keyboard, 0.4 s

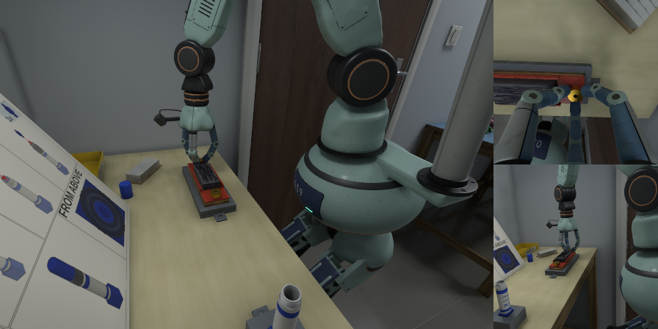R -114 286 583, 0 100 0, 7 0 100, 19, tips 0 -18 146, 15 9 146, -16 8 146. Base. Camera 337, 3 45 89, 100 -7 0

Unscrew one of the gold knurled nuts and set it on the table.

> r1 q50 x15
